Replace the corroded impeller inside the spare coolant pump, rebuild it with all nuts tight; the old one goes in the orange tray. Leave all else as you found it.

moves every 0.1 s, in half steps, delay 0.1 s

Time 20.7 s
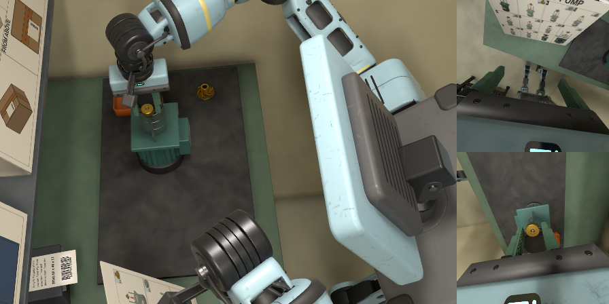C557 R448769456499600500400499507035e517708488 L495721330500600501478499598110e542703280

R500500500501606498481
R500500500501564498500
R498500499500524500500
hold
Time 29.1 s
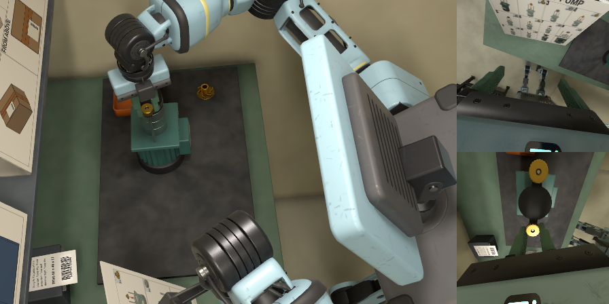C557 R448769456500600500587500549025e513724496 L495721330500600501478499598110e542703280

R499500502500384500500
R499500502500384500500e495514504
R499500502500386500500
R499498502500394500500
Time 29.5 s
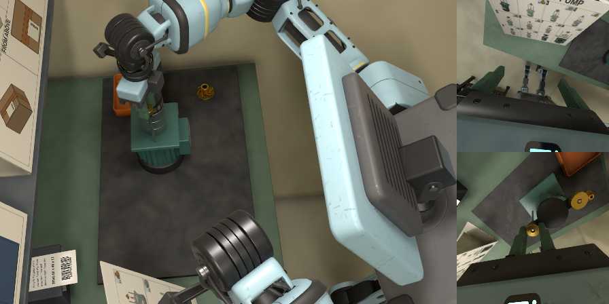C557 R448769456500600500509500600025e511727497 L495721330500600501478499598110e542703280

R499496502500434500500
R500492500500476500500
R500494500500496500500
hold
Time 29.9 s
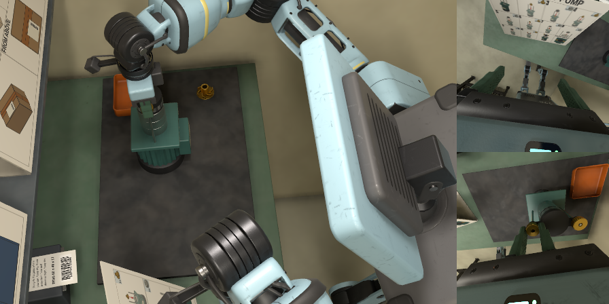C557 R448768456500600501479499598025e511727497 L495721330500600501478499598110e542703280

hold
R500488500500504500500
R501476496500508500500
R510476475500522500500
R522490452500538500500
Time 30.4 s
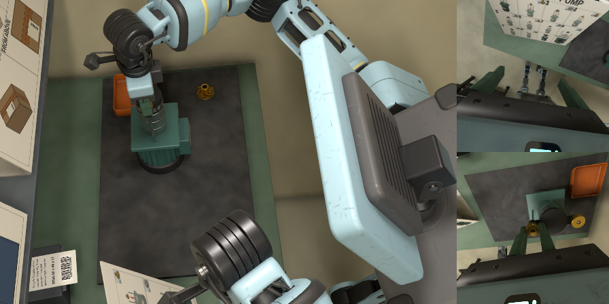C557 R448764455500600500484500599025e511725495 L495721330500600501478499598110e542703280

R531528436500556500500e495498494
R533568430500570500500e491510496
R527602441500580500500e487520498
R520620458500584500500e486526500
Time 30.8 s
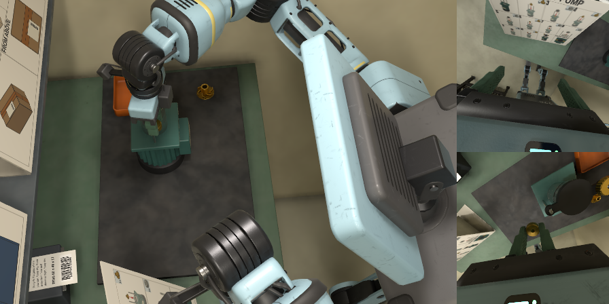C557 R454770443500600501521499598025e510725494 L495721330500600501478499598110e542703280

R515630472498586499500e484530498
R510632483498586499500e482532497
R508634489500588500500e479538495
R504630491499584502500
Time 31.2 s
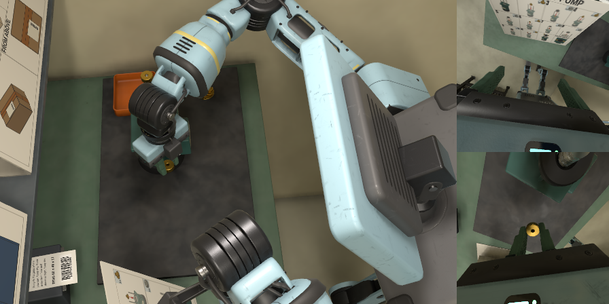C557 R457798436501600501575499566025e506731493 L495721330500600501478499598110e542703280

R503620495499576502500
R501600498500564500500
R500572500500540500500
R499544502499518502500
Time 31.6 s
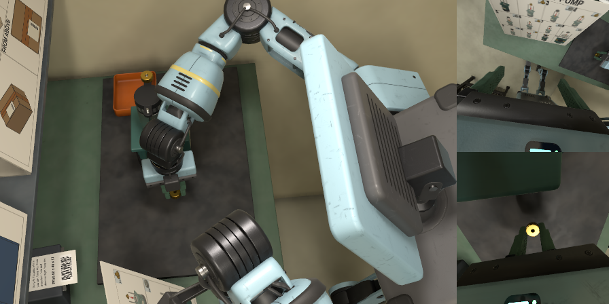C557 R457823435501600500599499515025e501738490 L495721330500600501478499598110e542703280

R500520503
R502504501
hold
R502502501501500498500
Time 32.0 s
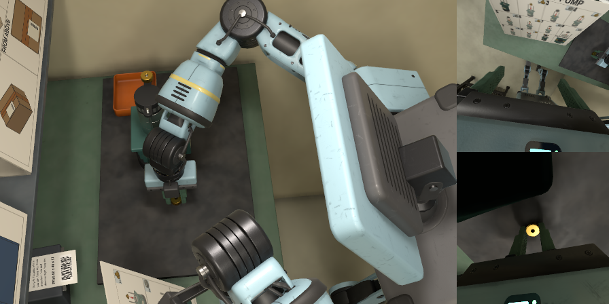C557 R457829435500600499600500507025e500740489 L495721330500600501478499598110e542703280

hold
R502504501500500500514
R502504501500500500510
R500502500
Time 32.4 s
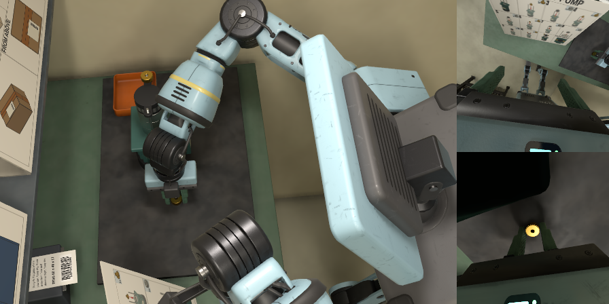C557 R457829435500600500600500507036e500740489 L495721330500600501478499598110e542703280

hold
R498496499
R500480500500504500500
R500460500500516500500
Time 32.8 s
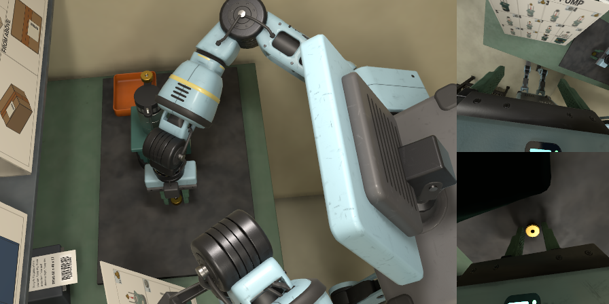C557 R457828435500600500600500507035e500740489 L495721330500600501478499598110e542703280

R499438502500550500500e515478510
R499422502501584498500e517470510
R498412503501602498500e520462507
R497408505503606500500e521458505
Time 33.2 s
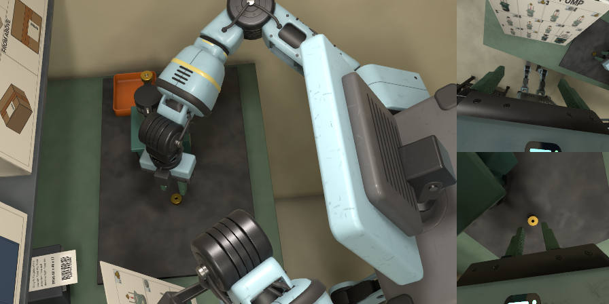C557 R457811435500600500588500453035e504733492 L495721330500600501478499598110e542703280

R497408510503608500500
R496410512500608500500
R496410517500608500500
R495412521501606498500e522464501
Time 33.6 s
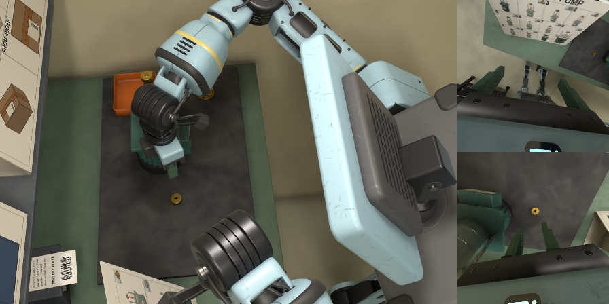C557 R457791438500600499526500404035e510723493 L495721330500600501478499598110e542703280

R491414526501606498500e522466501
R490418532501606498500e523466499
R488420541503608500500e524466497
R488424548503606500500e526468499
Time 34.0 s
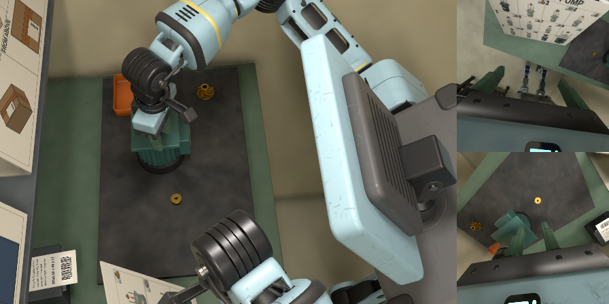C557 R455775444500600500458500409035e514718493 L495721330500600501478499598110e542703280

R484432557501608498500e524474500
R483442566501608498500e522478501
R480458574503606500500e518486503
R477470581502608501500
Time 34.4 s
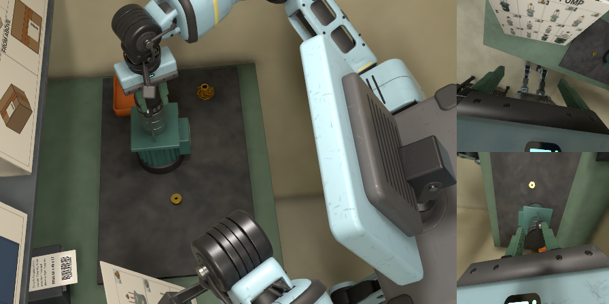C557 R452761457500600500405500469035e519712493 L495721330500600501478499598110e542703280

R477492587500606500500
R479510585501604498500
R483526566503590500500
R488534541503570500500e499510509
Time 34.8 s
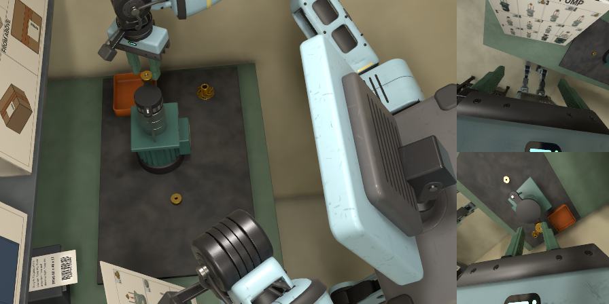C557 R447760475501600499411501545035e521711494 L495721330500600501478499598110e542703280

R493524520502540501500
hold
R500500500500502500500
R501498498500500500500
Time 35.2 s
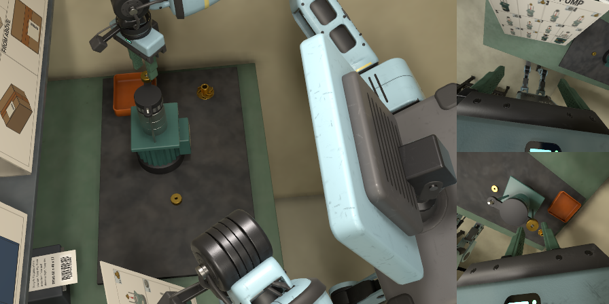C557 R446764479500600500425500566035e521712495 L495721330500600501478499598110e542703280

hold
hold
hold
R501508498500528500500
R500514497500554500500
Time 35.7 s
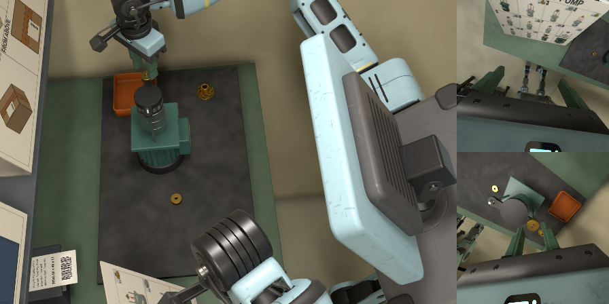C557 R446764479500600500425500566035e521712495 L495721330500600501478499598110e542703280

R498516499500544500500
R500516500500520500500
R502516501500506500500
R500514500
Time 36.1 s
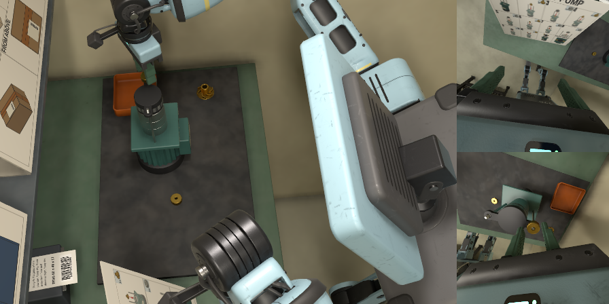C557 R446768479500600500447500585035e521712495 L495721330500600501478499598110e542703280

hold
R500502500500500500481
hold
hold
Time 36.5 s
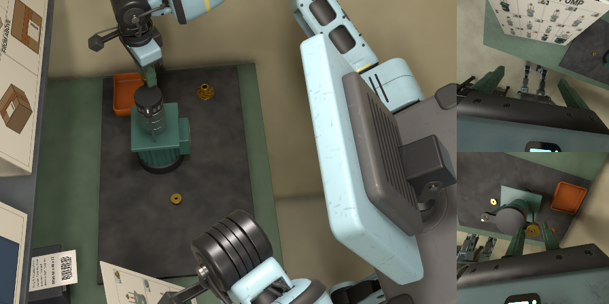C557 R446769479500600500447500585025e521712495 L495721330500600501478499598110e542703280

R501500498
hold
hold
R501500498500450500500
R501500498498402499500
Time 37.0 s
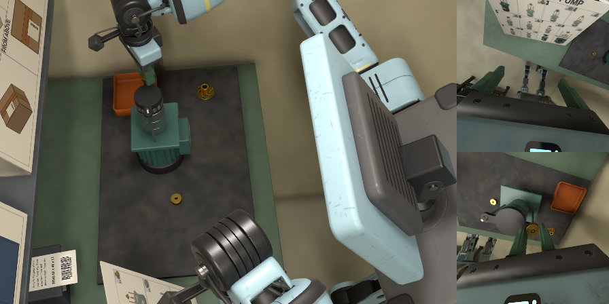C557 R446769479500600500443500582024e521712495 L495721330500600501478499598110e542703280

R501500498498382499500e497526515
R501500498498380499500
R501500498498382499500
R503500500498382499500
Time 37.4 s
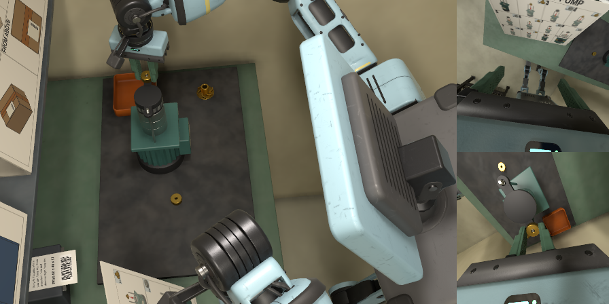C557 R446769479500600501400500510024e520716498 L495721330500600501478499598110e542703280

R503500500498382499500
R503500500498382499500e495520511
R501500498498380499500
R501500498498380499500
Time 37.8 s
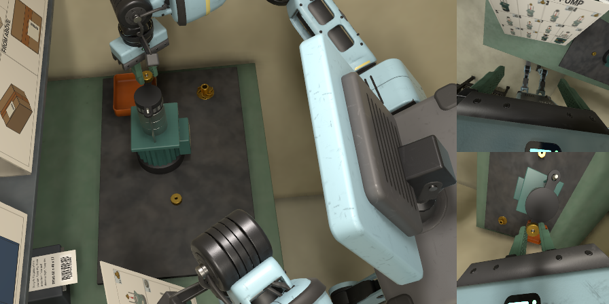C557 R446769479499600500429500429024e520720500 L495721330500600501478499598110e542703280

R503500500500380500500
R503500500500382500500e497518508
R503500500498384499500
R503500500498382499500
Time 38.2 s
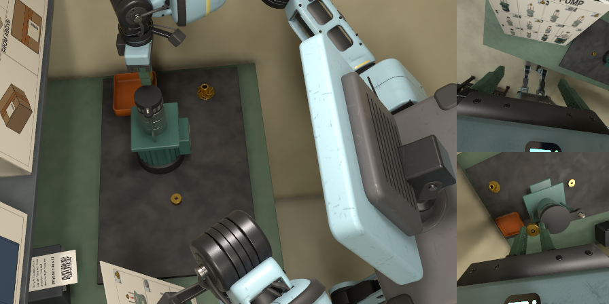C557 R446769479499600500521500402024e519723501 L495721330500600501478499598110e542703280

R503500500500380500500
R502500501500380500500
R502500501498382499500e495514504
R502500501500382500500
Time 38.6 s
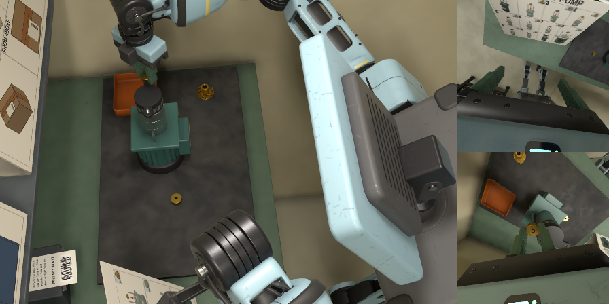C557 R446769479499600500584500446024e519724502 L495721330500600501478499598110e542703280

R502500501500382500500
R500500500500382500500
R502500501500382500500e494510501
R502500501500382500500
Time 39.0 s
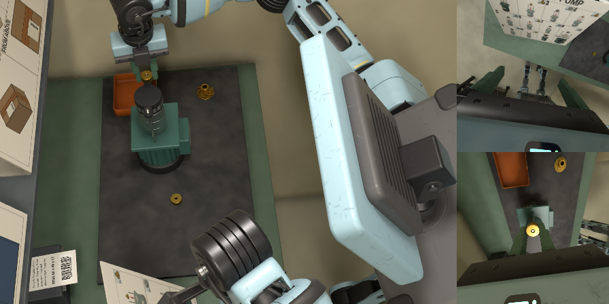C557 R446769479500600500595500531024e518726502 L495721330500600501478499598110e542703280

R502500501500382500500
R501500498500382500500
R501500498500382500500e496510502
R501500498500388500515
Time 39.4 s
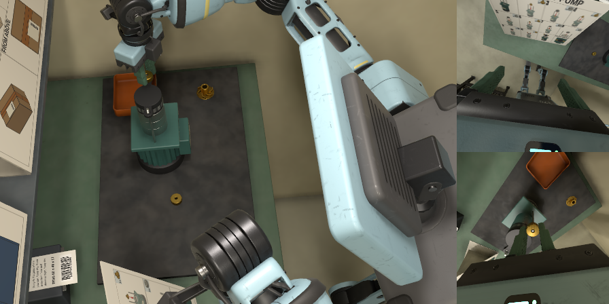C557 R446769479500600500536500593024e518728503 L495721330500600501478499598110e542703280

R502500501500430500511
R500500500500474500500
hold
R500500500500508500500
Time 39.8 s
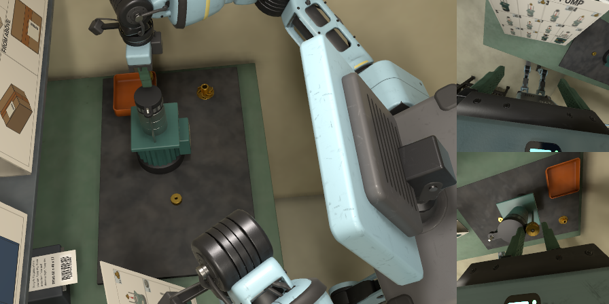C557 R446769479500600500494500600035e518729503 L495721330500600501478499598110e542703280

R500500500500550500500
R500500500500592500500
R500498500500612500500e500498500
R500498500500616500500
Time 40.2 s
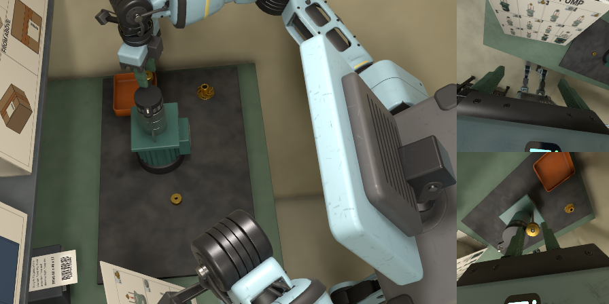C557 R446769479500600500539500592035e518728503 L495721330500600501478499598110e542703280

R500500500500618500500
R500500500500616500500
R500500500500616500500
R500500500500616500500e501496498
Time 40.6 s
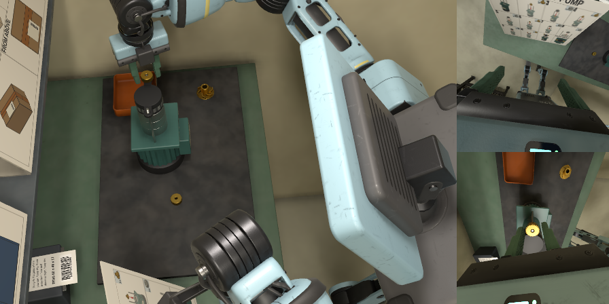C557 R446769479500600500596500529035e518727502 L495721330500600501478499598110e542703280

R500500500500616500500
R500502500501616498500
R500500500500616500500
R500500500500616500500e503494500
